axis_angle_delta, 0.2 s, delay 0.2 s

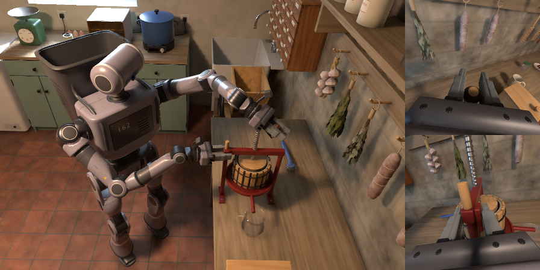R 536 206 299, 58 81 -7, 82 -58 0, 38. L 739 255 503, 90 21 -37, 23 -97 -1, 29. Camera 1098 -531 1195, -52 54 -66, 70 71 3

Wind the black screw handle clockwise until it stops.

right position: 0.1 0.0 0.0; rotation: 0.26 -0.01 0.97 0.2; gripper: 0.0
left position: -8.0 -5.8 -0.3; rotation: -0.46 0.82 0.33 1.1; gripper: 2.3
